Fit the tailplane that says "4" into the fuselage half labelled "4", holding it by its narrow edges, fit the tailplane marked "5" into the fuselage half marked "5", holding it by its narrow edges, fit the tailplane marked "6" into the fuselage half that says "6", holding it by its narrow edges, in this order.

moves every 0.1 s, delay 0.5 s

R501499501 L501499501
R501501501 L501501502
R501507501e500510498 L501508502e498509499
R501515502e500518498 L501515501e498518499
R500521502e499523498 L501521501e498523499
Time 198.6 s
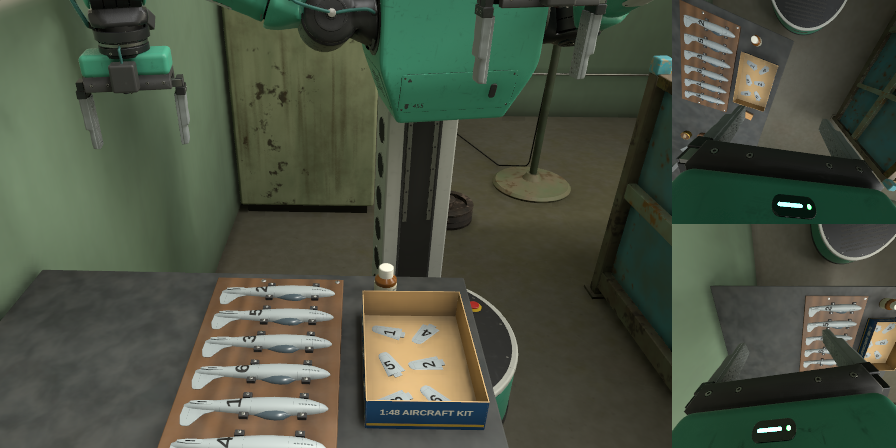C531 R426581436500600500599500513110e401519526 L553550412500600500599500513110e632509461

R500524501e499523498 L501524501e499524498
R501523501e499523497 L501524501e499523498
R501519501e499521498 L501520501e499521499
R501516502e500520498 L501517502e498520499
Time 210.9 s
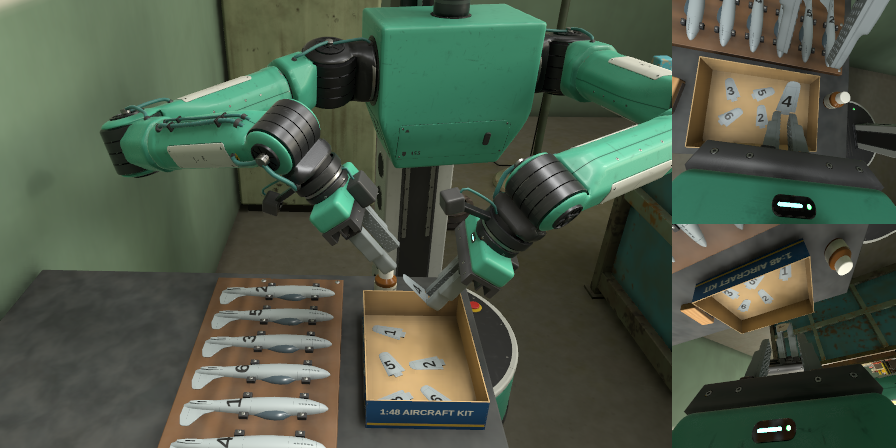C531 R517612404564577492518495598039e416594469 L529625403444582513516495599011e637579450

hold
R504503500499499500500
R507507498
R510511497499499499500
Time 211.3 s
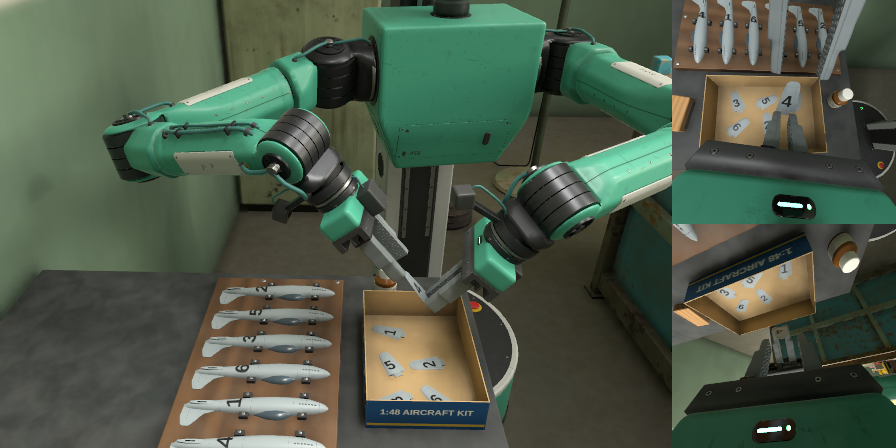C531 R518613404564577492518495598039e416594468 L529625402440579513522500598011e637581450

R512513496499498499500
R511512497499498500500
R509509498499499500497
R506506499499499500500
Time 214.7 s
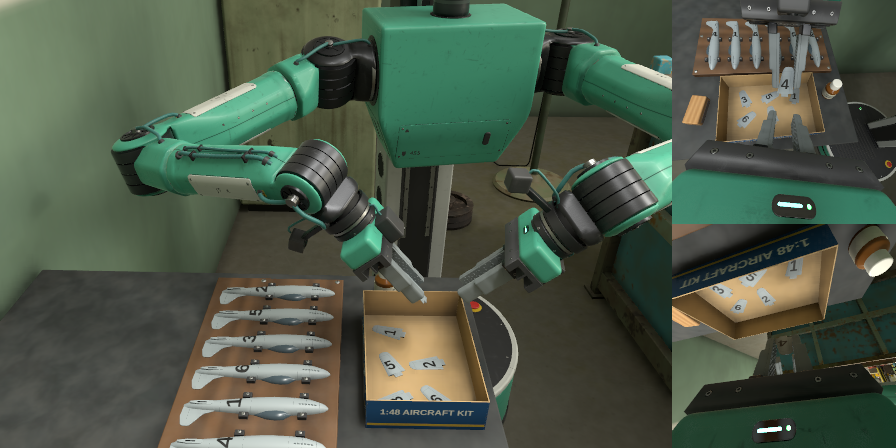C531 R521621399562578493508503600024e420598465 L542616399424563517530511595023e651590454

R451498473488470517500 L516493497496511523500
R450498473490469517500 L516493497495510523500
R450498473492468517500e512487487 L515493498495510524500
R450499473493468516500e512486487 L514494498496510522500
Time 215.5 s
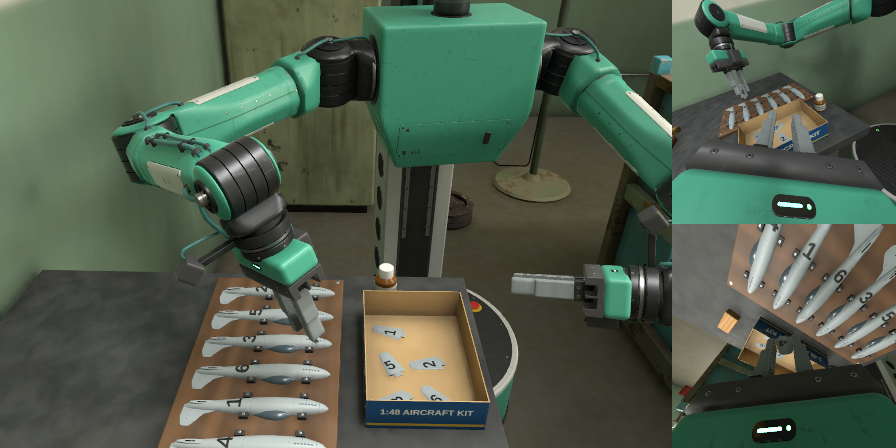C531 R482621378527596498429521568024e425589458 L555611395408507537536547581023e645615458

R478523488499486508500 L502498502
R491524495499493504500
R498517499
R500509501
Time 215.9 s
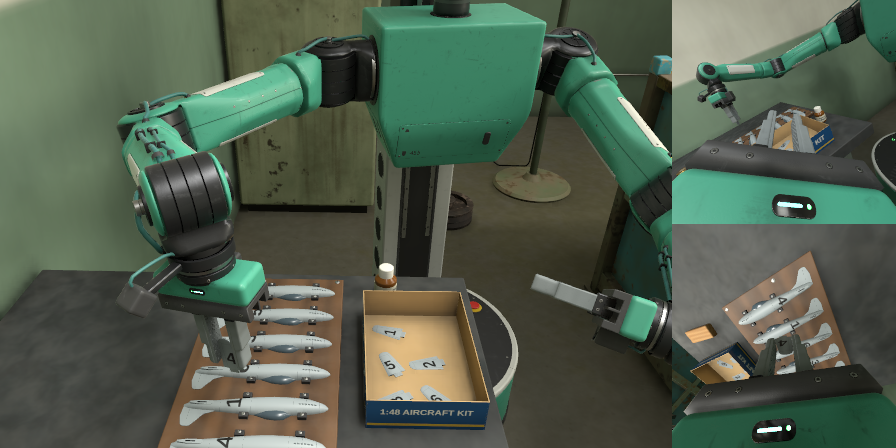C531 R460622366505600501403504524024e431584453 L560609393414485548531560574023e635616456

hold
hold
hold
hold
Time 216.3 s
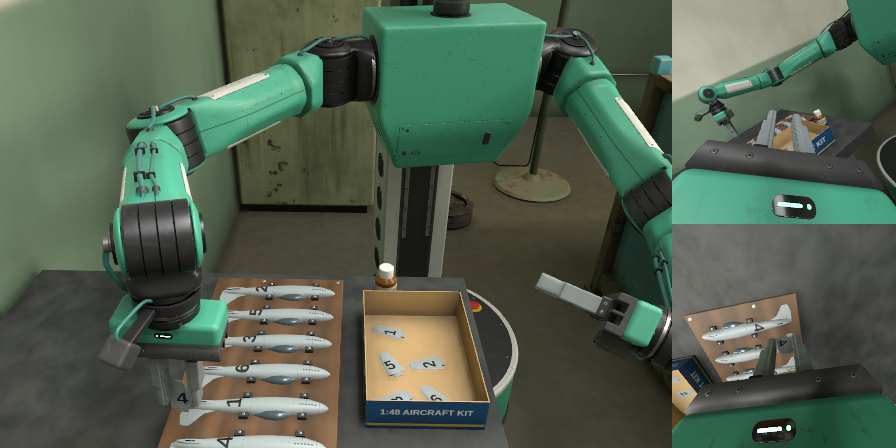C531 R451631361495600501400495504024e432587451 L561609393415483550530561573023e634616456

hold
R501498501
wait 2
R503503498500501499500
R505507496500501498500
R504506497
R502502500500500499500
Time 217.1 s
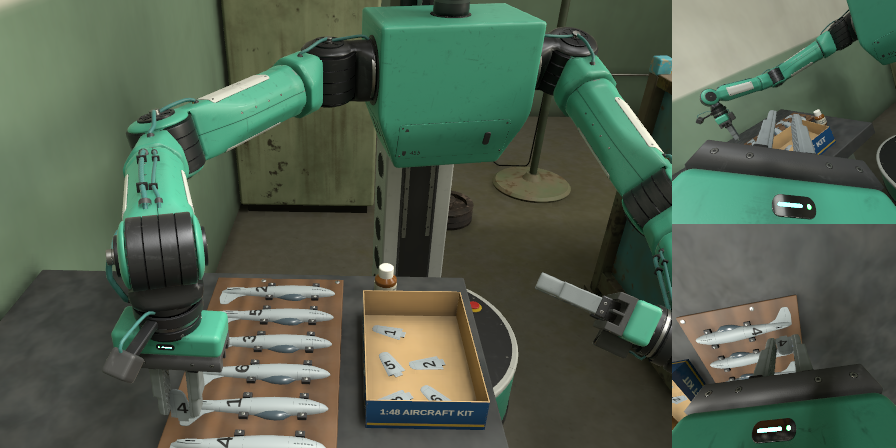C531 R451633361494600500400494504024e432587452 L561609393415483550531561573023e634616456

R500500501
hold
hold
hold
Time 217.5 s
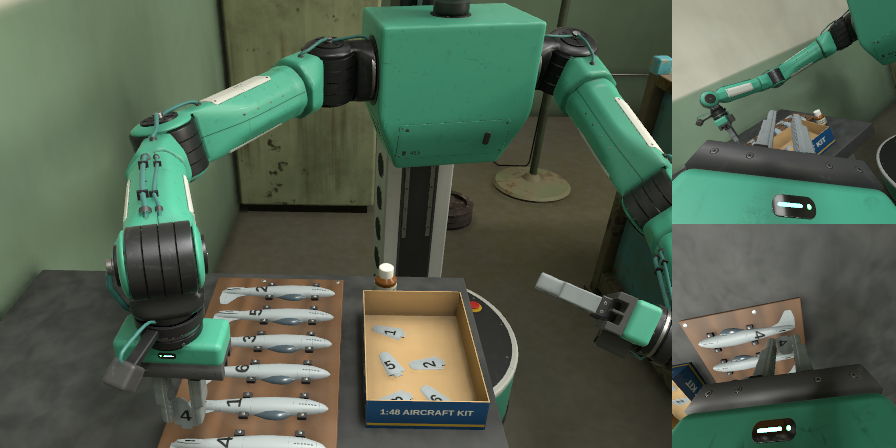C531 R452636359496600501400496505024e434588450 L561609393415483550531561573023e634616456

hold
hold
hold
R501503502
R501506503
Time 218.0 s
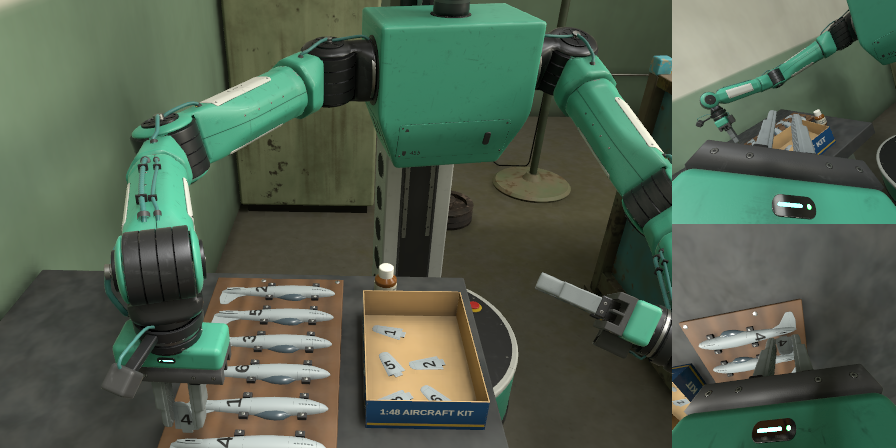C531 R452636359497600501400497505024e434588450 L561609393415483550531561573023e634616456

R501506502
R501504501
R501503501
R501502501
R500501501
R500501501
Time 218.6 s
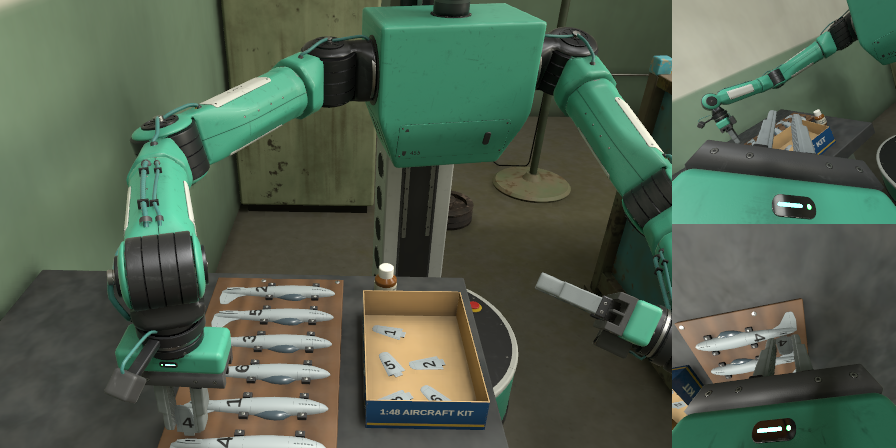C531 R452638360497600501400497505024e433589451 L561609393415483550531561573023e634616456

R501501501
R501501501
R501501501
hold
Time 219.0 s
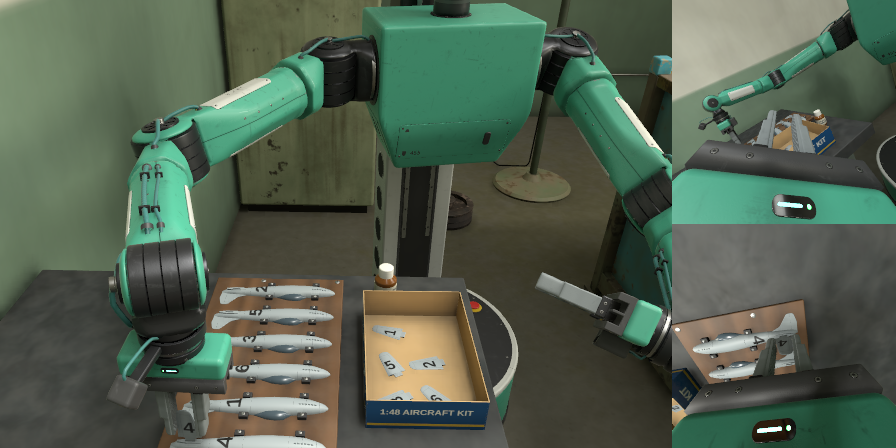C531 R452640360497600501400497505024e434590451 L561609393415483550531561573023e634616456

hold
hold
R501500501
R501501501
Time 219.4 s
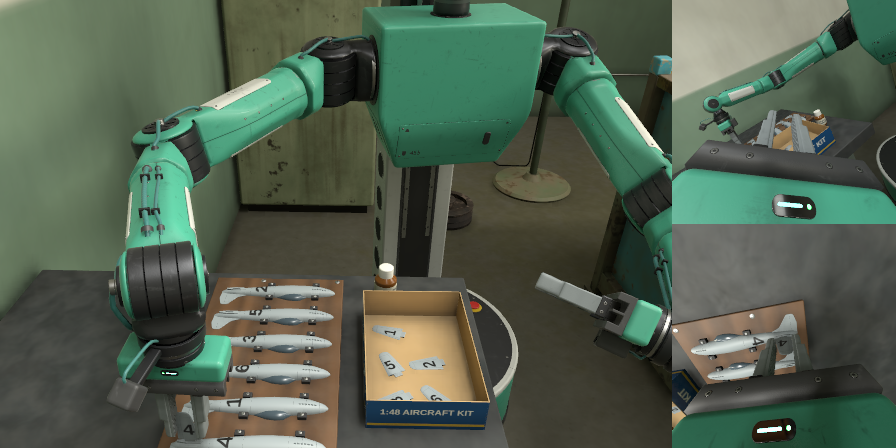C531 R452641360497600501400497505024e434590451 L561609393415483550531561573023e634616456

R501502501
hold
R501501502
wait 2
R501500501 L500499502500500500516
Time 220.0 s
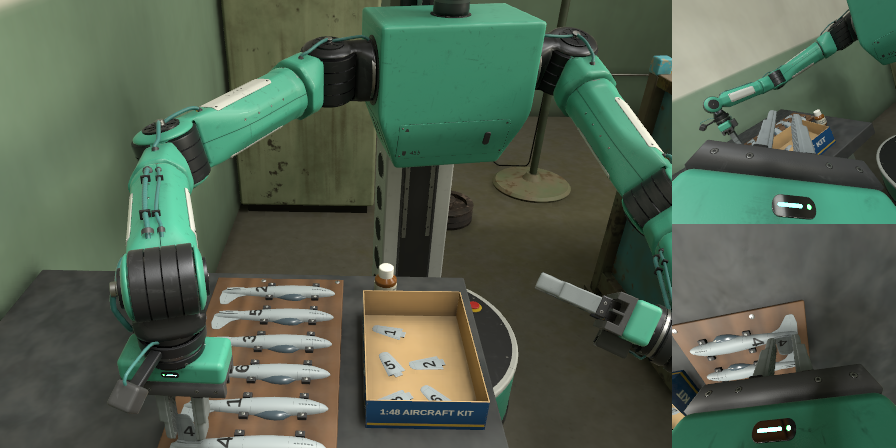C531 R452642360497600501400497505024e434591451 L561609393415483550531561573023e634616456

R501499501
L501499501
R501500501501500500515
hold
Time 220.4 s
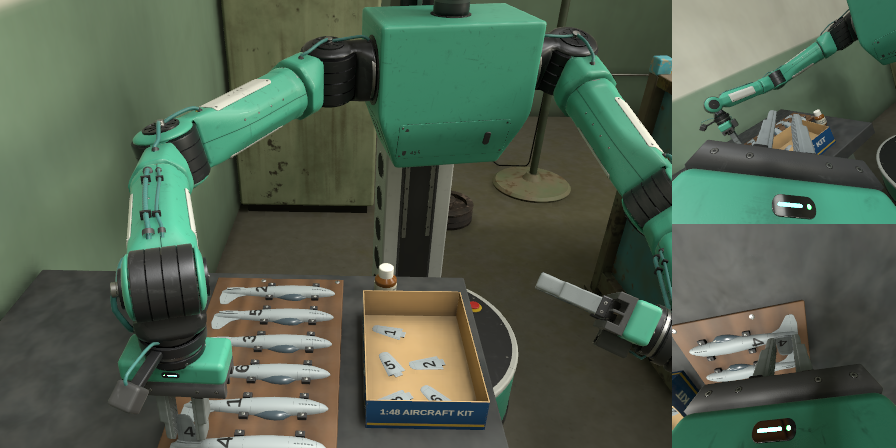C531 R452642360497600500400497505024e433591451 L561609393415483550531561573023e634616456

hold
hold
R501495502
R501484502
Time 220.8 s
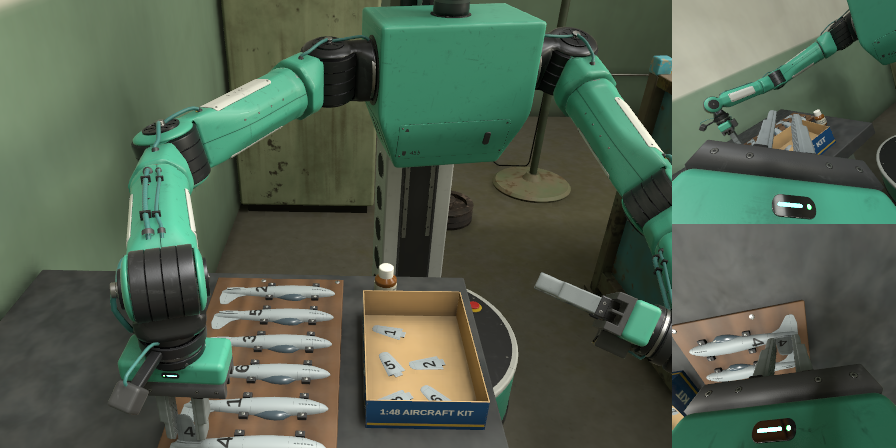C531 R452642360497600501400497505024e434591451 L561609393415483550531561573023e634616456

R502471502499501500500
R507459505499508500500e501483498
R515454510498518500500e499482499
R527468516497531498500e495491503
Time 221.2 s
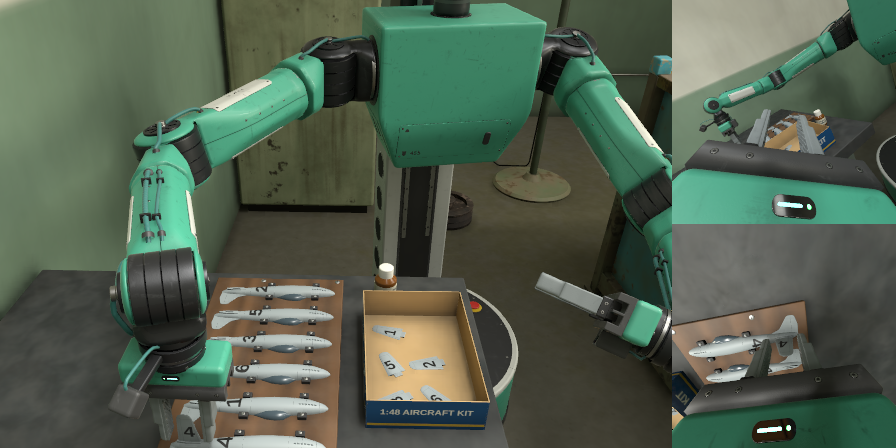C531 R452642360497600502400497505039e434591450 L561609393415483550531561573039e634616456

R537487521497542497497e495504504
R541498523497547496500e494510506
R542501524497547495497e495510505
R542501524498548495500e498510503
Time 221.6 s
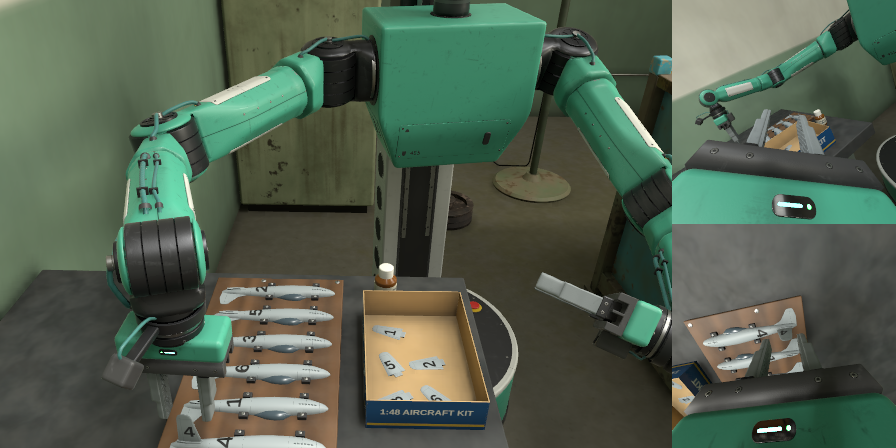C531 R454628361497600500401497514039e433584451 L560609393415483550531561573039e634616456

R541500524498548494497e501510500
R542501524498547493500e502509499
R542501524499547492497e503507498
R542502523499548492500
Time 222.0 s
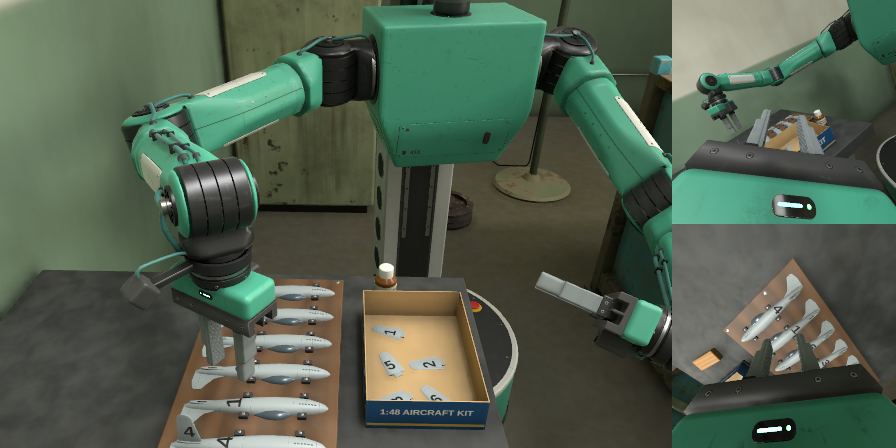C531 R472623370501600495435505576033e429587454 L561609393415483550531561573039e634616456

R541504523500548492497
R539509522500547490500
R537514521500546490497
R531515518501539491500
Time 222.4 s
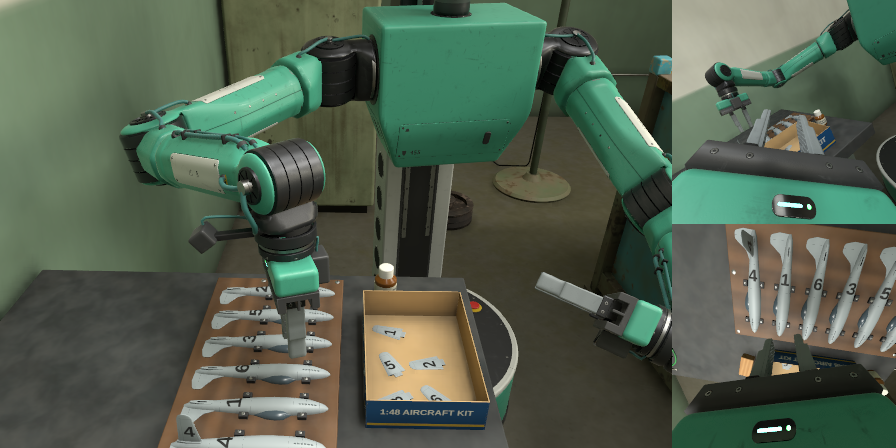C531 R488623379504599490493511599027e428590455 L561609393415483550531561573039e634616456

R524513514501531493497
R516509509500521495500
R510504506500512497500
R505501503500506498500
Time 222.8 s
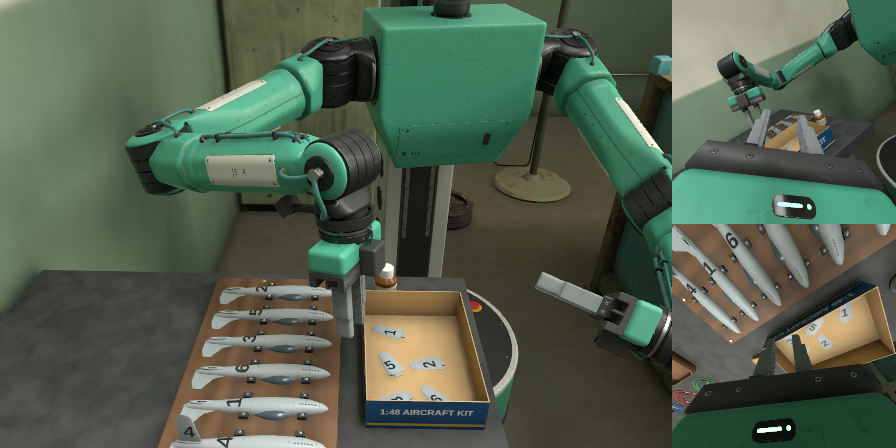C531 R505627388507599484561508579021e431596453 L561609393415483550531561573039e634616456

hold
R500499501
hold
hold
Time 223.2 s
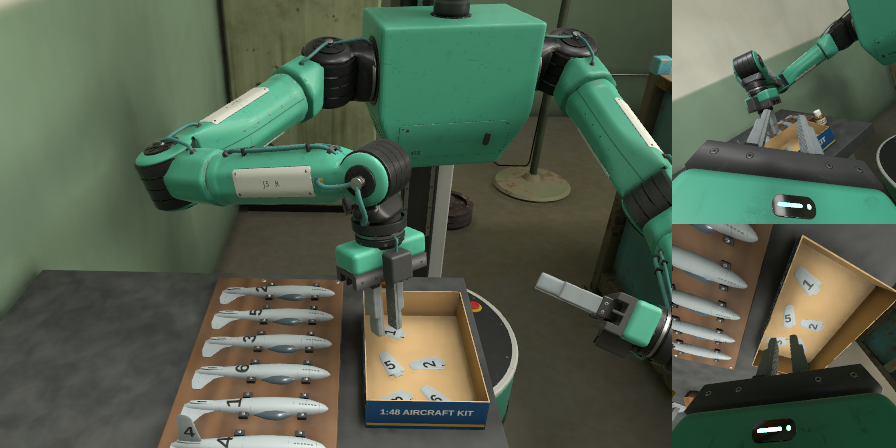C531 R514632393509598481588501547018e433600452 L561609393415483550531561573039e634616456

hold
hold
R503506498
R505513495
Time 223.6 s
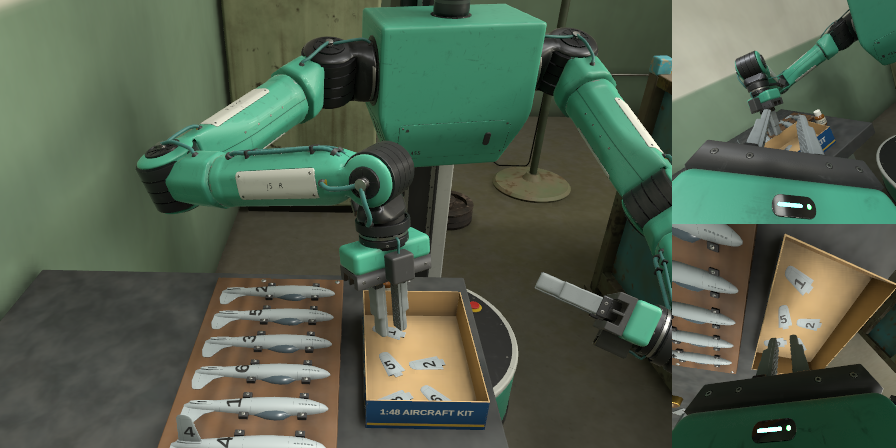C531 R515632393510598481590500544018e433600453 L561609393415483550531561573039e634616456

R507520492
R508524490501500501500e511506494
R507522490e510506495
R506517492
R504513496
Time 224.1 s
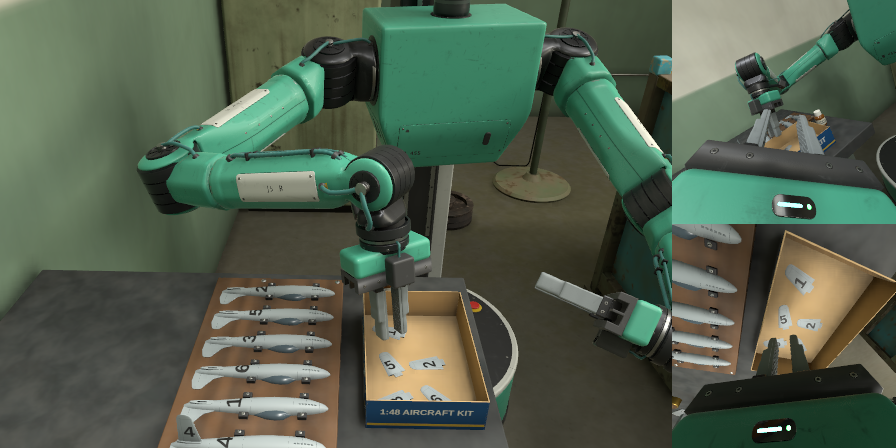C531 R516636392510598481590500544018e434601452 L561609393415483550531561573039e634616456

R502510499
R500506501
R500503501
hold
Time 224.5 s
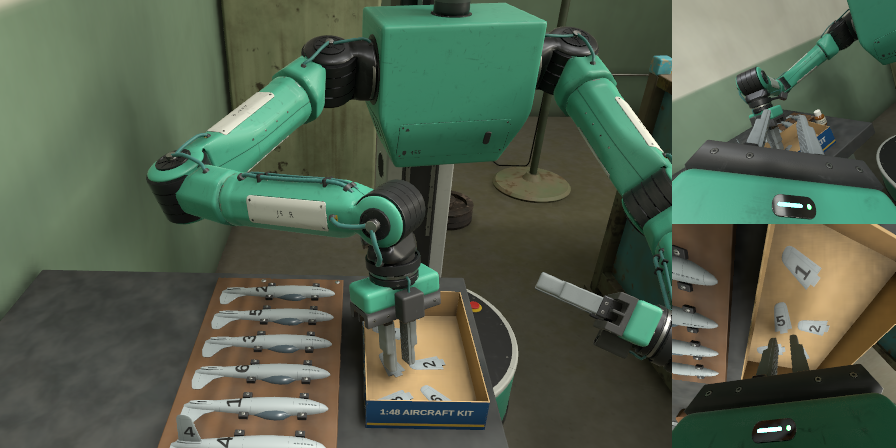C531 R518645388509598482590500544018e438604450 L561609393415483550531561573039e634616456

R501501501
hold
hold
hold
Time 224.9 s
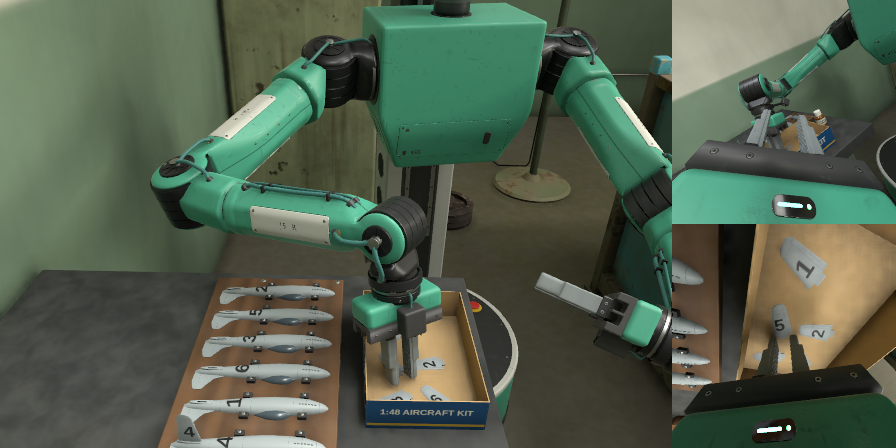C531 R519649387509598482590500544018e438606451 L561609393415483550531561573039e634616456

R501501501500500500497
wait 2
R501501501500500500497
hold
R501501501500500500497
hold
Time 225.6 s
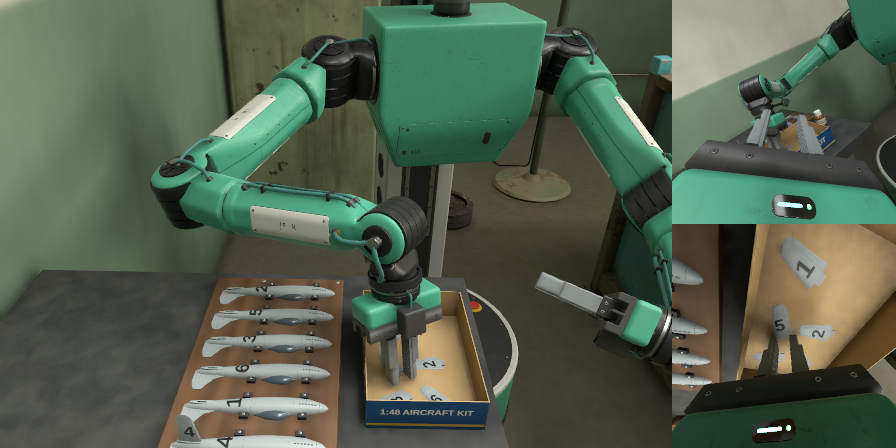C531 R519649387509598482590500544015e438606451 L561609393415483550531561573039e634616456

hold
hold
hold
Re499495499
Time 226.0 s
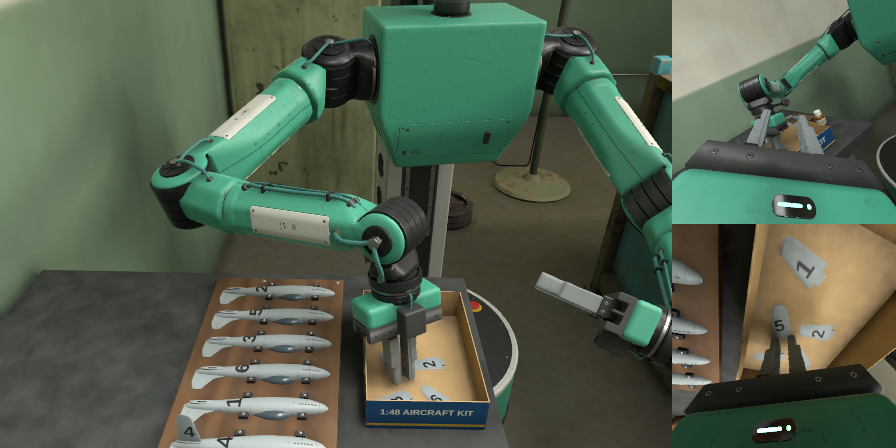C531 R519649387509598482590500544011e439606451 L561609393415483550531561573039e634616456

Re497483497
Re497477496
Re497473496
Re498472496
Re500474496
R501502502e502475496
R500502502e502480497
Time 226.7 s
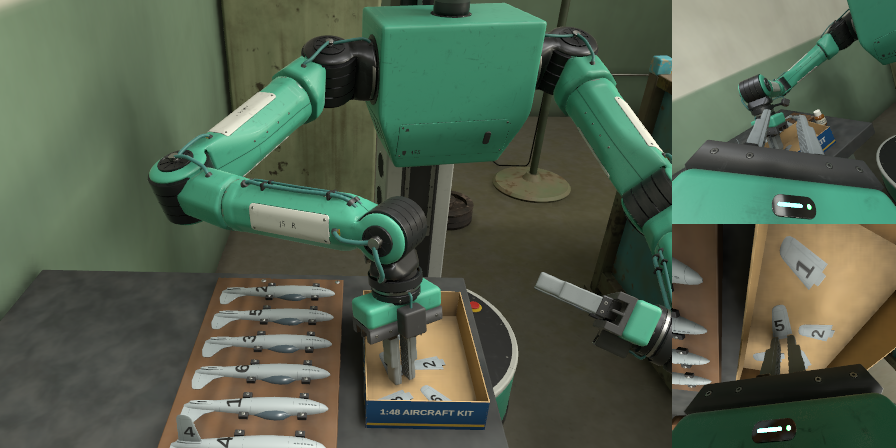C531 R519649387509598482590500544011e437600450 L561609393415483550531561573039e634616456

Re502491498
hold
hold
R500498502500501500500
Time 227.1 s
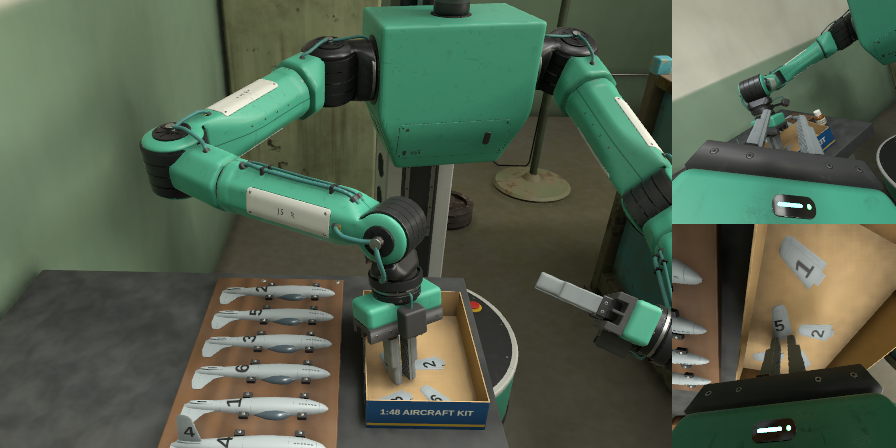C531 R519648387509598482590500544011e436587448 L561609393415483550531561573039e634615456

R500493503
R499482503500503498500
R500470504499506496500
R502459506498513491500e488488508
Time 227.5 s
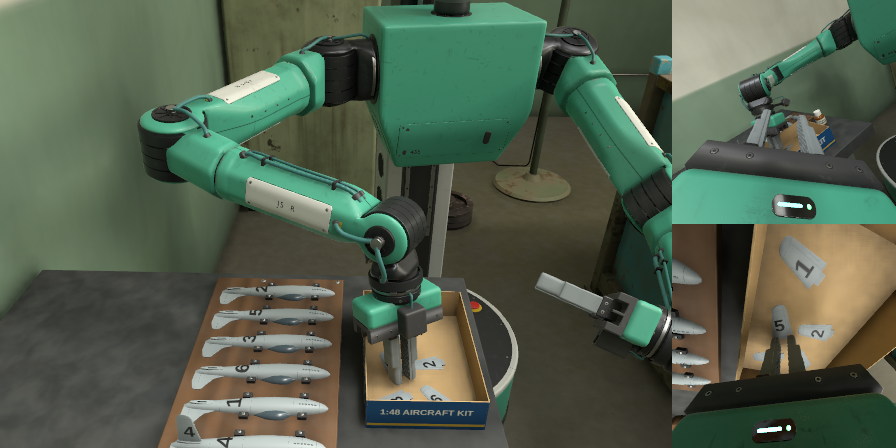C531 R519648387509598481590500544011e436585448 L561609393415483550531561573039e634616456

R503455508498521485500e483490513
R505464510498526480500e479497517
R508478511499529477500e481504516
R510485510501529476500
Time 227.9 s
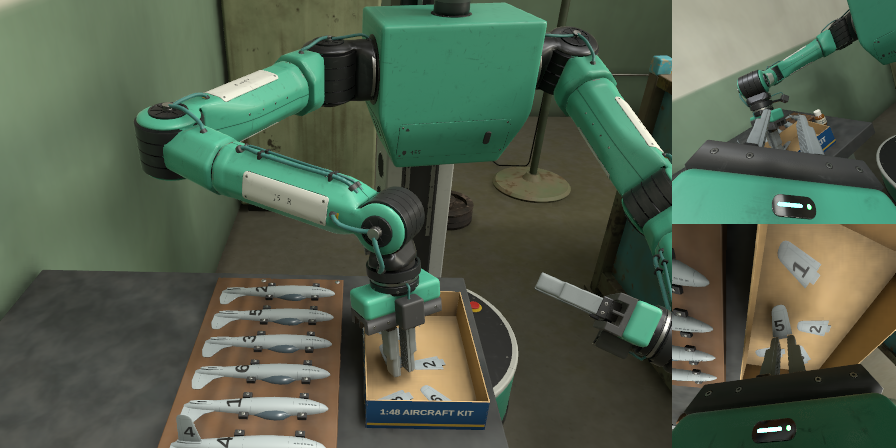C531 R518641388511597480592498540011e434582450 L560609393415483550531561573039e634616456

R510486511502528475500
R509486511504527473500 L501499502
R509486512506526472500
R510486511507525472500
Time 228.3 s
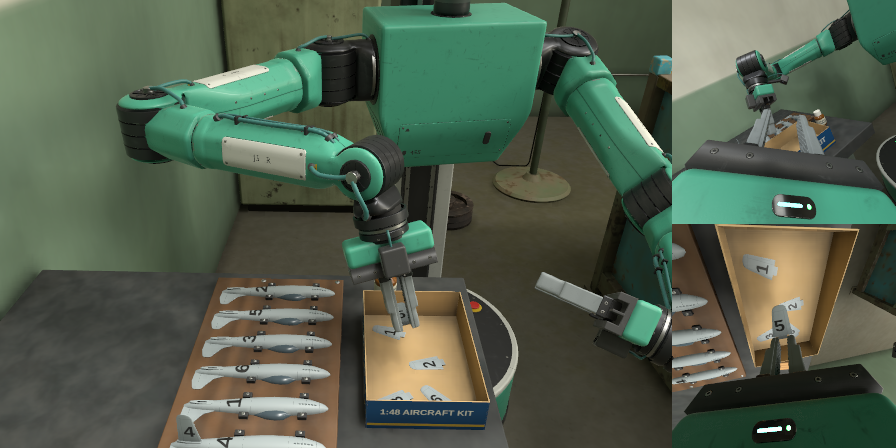C531 R520627392528591470596471504011e426580457 L561609393415483550531561573039e634616456

R510486511508523471500 L499498503
R510486511510521470500e488508516 L492496507
R509486511511520469500 L483493513
R510486511512518468500 L474491520
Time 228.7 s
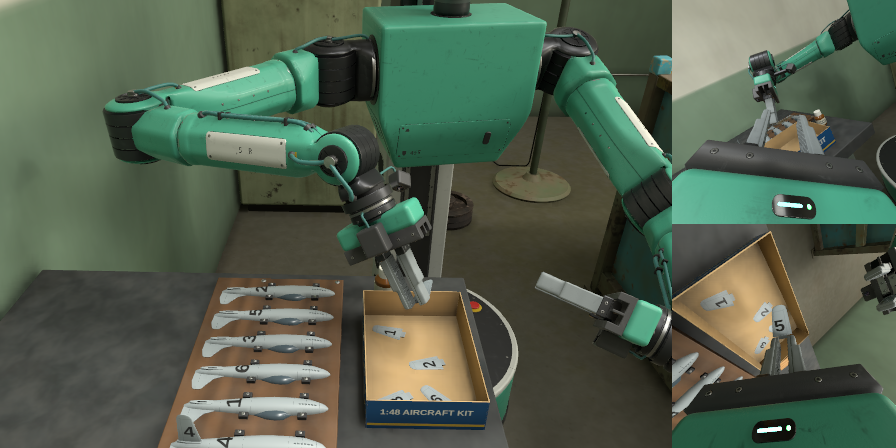C531 R524621396547578459571438465011e418585465 L561609393415483550531561573039e634616456

R510486511513516468500 L468490524
R508487510513513472500 L470491521
R507490509511510476500 L475493516
R506493506508507482500 L484495511
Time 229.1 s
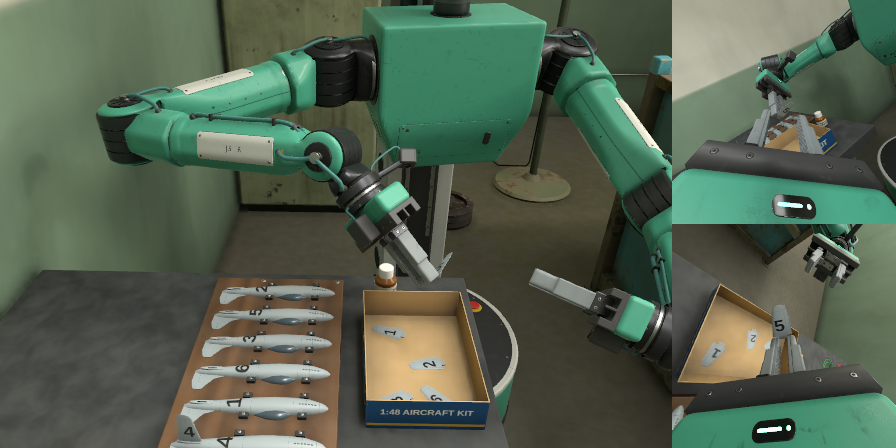C531 R528615400563559449522424439011e412589473 L556608396415483550531561573039e635618457

R504495504505504488500e502515503 L491497508
R503496503502502494500 L497499504
L500499502
hold
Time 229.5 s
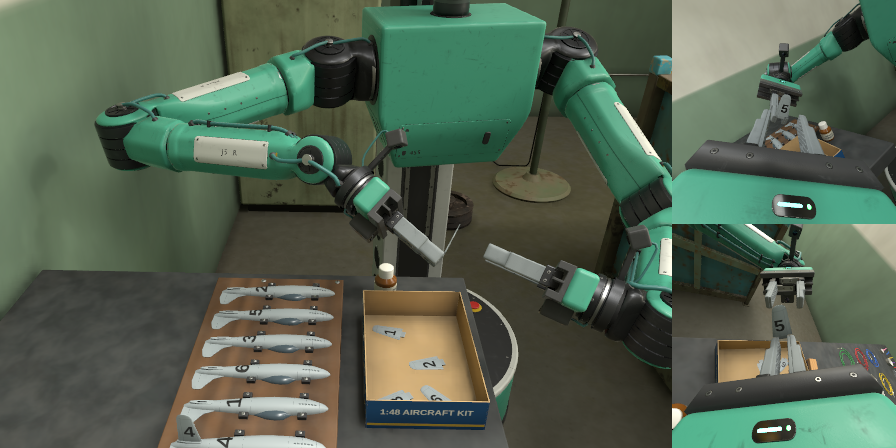C531 R532610404573539444477437426011e409595478 L543604404415483550531561573039e635622459

hold
hold
L495498505500499500500
L489496508500498500500
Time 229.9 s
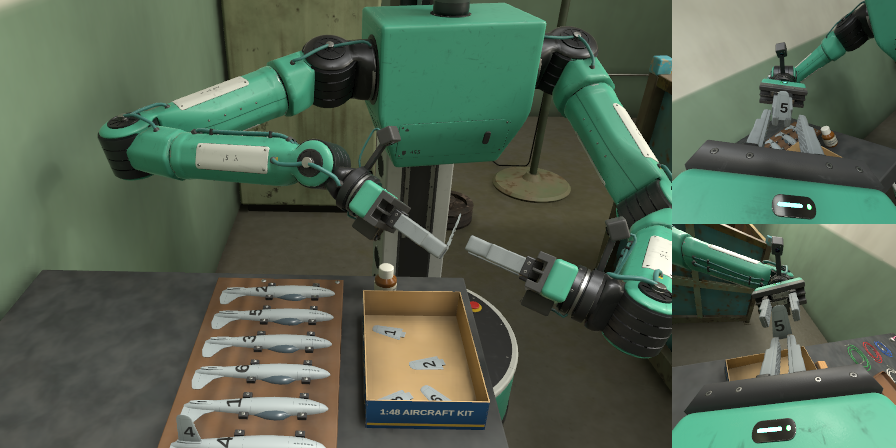C531 R533609405575533443467444424011e409598479 L541604406415483550531561573039e635623459

L487496509501498500500e501502501
L488496509501498500500
L491496507
L494497505500499500500
L497498503
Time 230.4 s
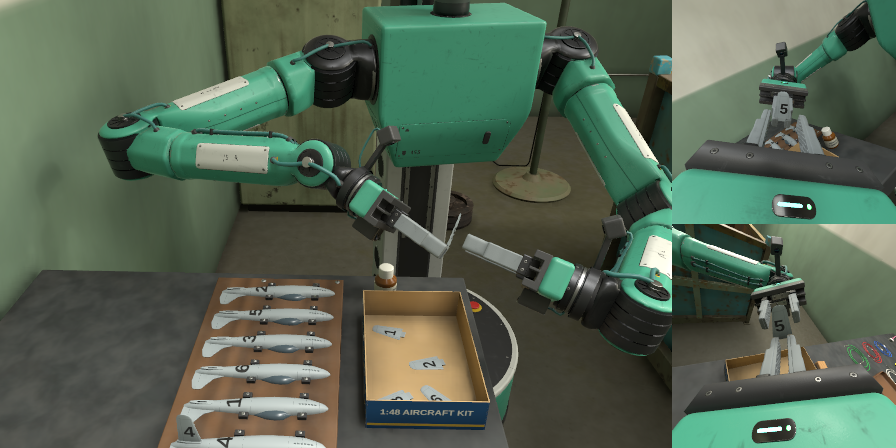C531 R533609405575533443467444424011e409598479 L538603407414483549530561574039e635624460

hold
hold
L501499502500500500497
hold
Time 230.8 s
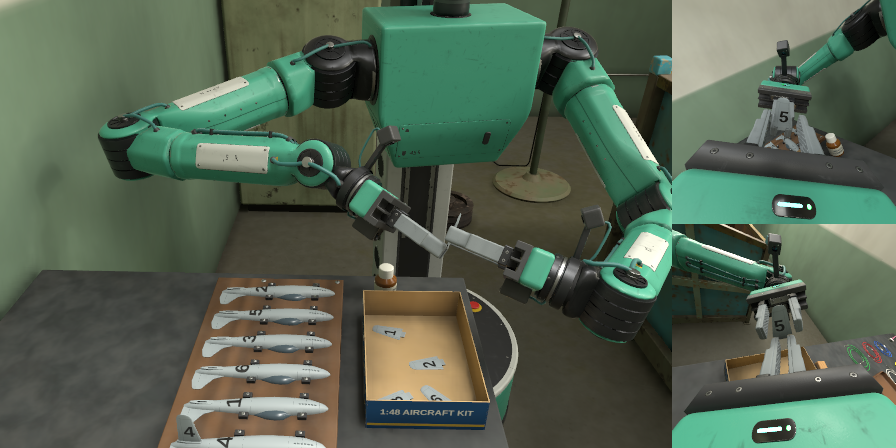C531 R533609405575533443467443424011e409599479 L534602410413482547528560575039e635625460

L501499501500500500497
hold
L501499501500500500497
hold
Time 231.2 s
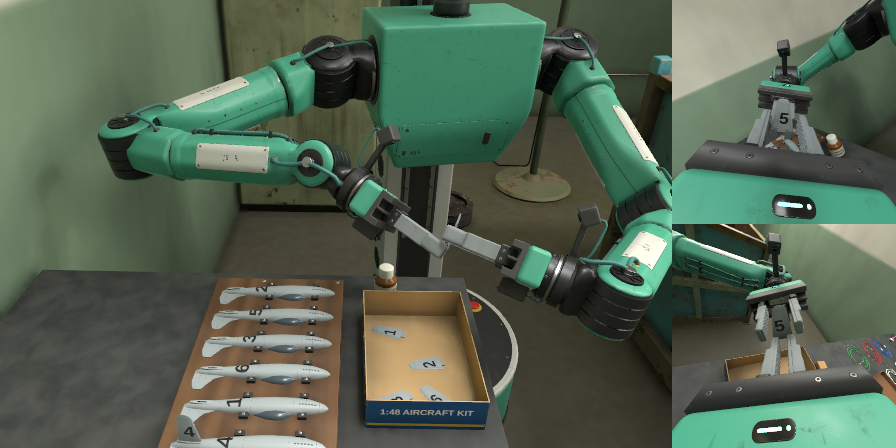C531 R533609405575533443467443424011e409599479 L534602410413482546528560575036e635625460

L501499502500500500497
hold
L501499502499500500497
hold
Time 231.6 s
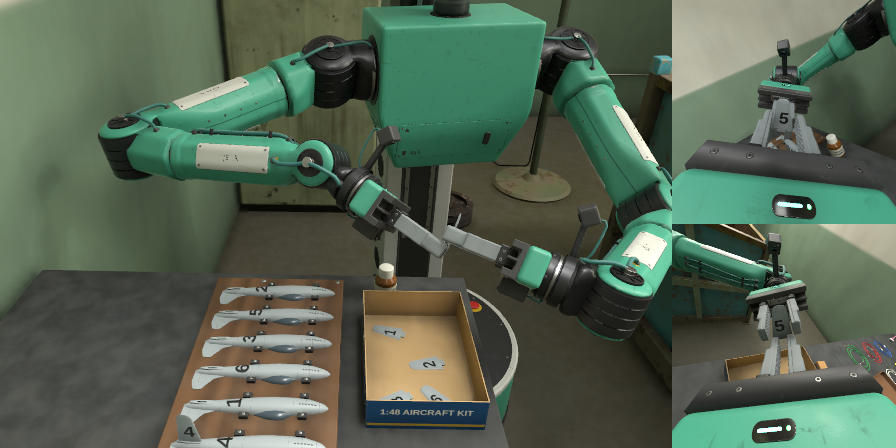C531 R533609405575533443467443424011e409599479 L534602410413482546528560575030e635625460

hold
hold
hold
hold
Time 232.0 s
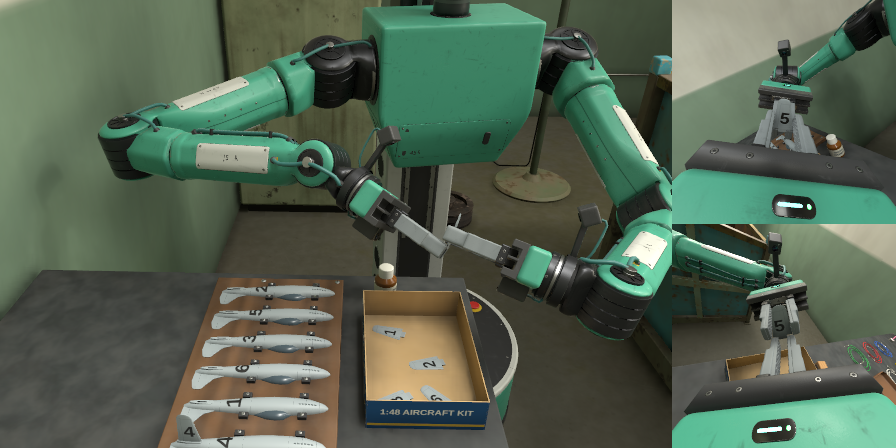C531 R533609405575533443468444424011e409599479 L534602410413483546528560575027e636625460

R500499500500501500513
hold
R501499501
hold
R500499502501500501500 L500499501501498498500
R496498504504500503500 L500499500501495495500
R493498505506501505500 L500500500502492492500
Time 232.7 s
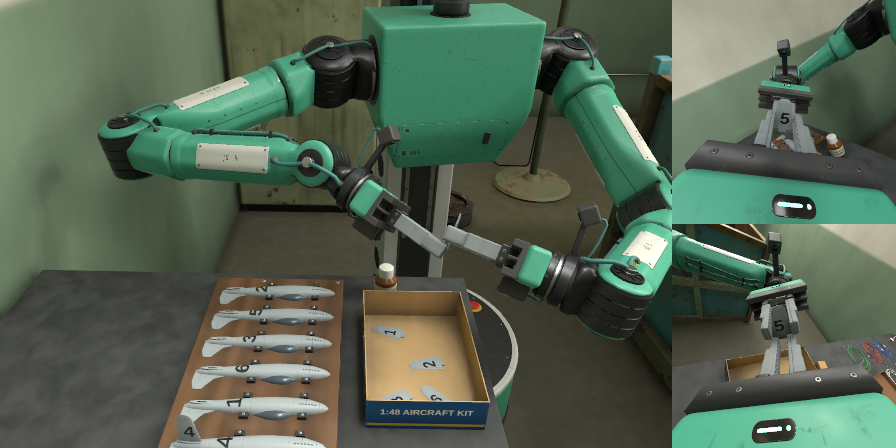C531 R532609405575533443467443424024e409599479 L534602410413483546528560575026e636625460

R492498505507501506500 L500500500502490490500
R493497505508501506515 L500500500502489488500
R495495504508500507500 L499500500503488487500
R497493504507499508500 L499500499503487487500
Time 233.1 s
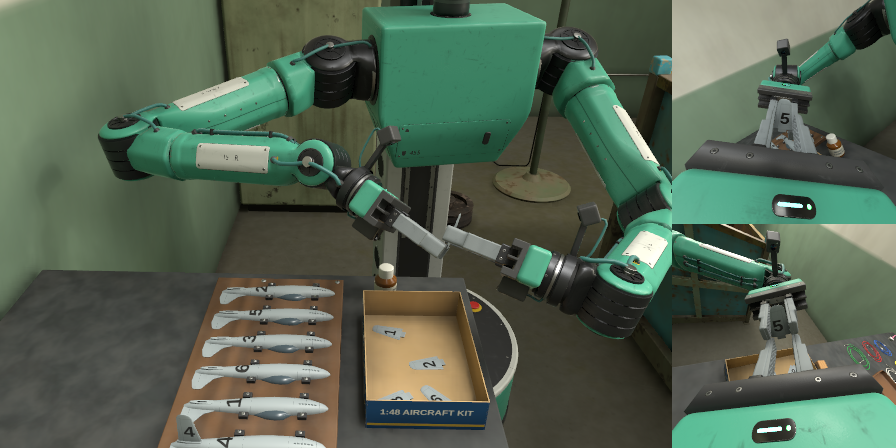C531 R532609405574535443467444423024e409597479 L533602410412484544528559576026e638625461

R498491504507499509500 L500501499502488487500
R498489504507498509500 L500501499502488487500
R499488503507498509500 L499501499503487487500
R500488502507497510500 L499501499503487487500
